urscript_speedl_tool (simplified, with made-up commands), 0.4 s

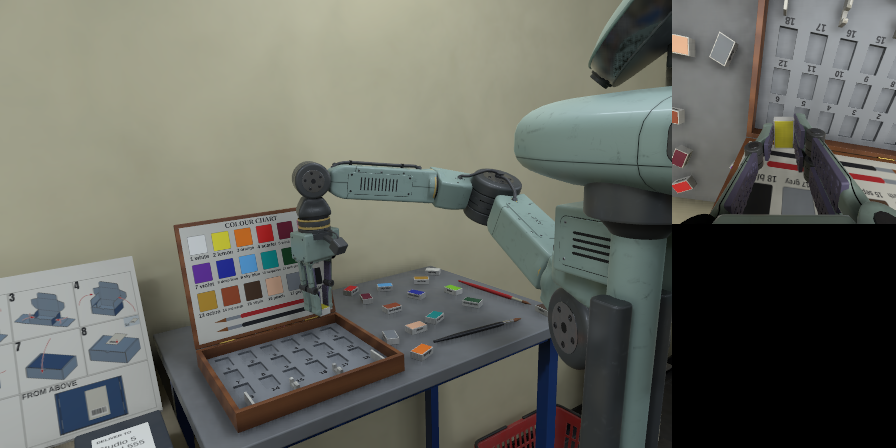R -52 339 888, 1 100 0, -77 0 -64, 24. Base. Camera 422, -1 20 98, 100 6 0

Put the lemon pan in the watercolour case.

speedl(in_tool([-0.026, 0.230, 0.002, -0.01, 0.00, 0.24]), a=5)
rq_move(224)
set_base([0.000, 0.000, 0.000])
